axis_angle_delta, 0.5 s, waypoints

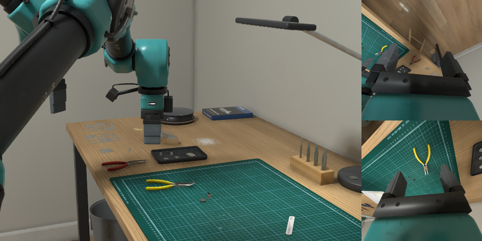R 761 29 141, -1 1 -100, 84 54 0, 77. L 578 208 230, 0 0 -100, 0 100 0, 94. Camera -170 -624 475, 82 51 -26, 52 -85 0

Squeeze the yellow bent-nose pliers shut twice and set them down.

done
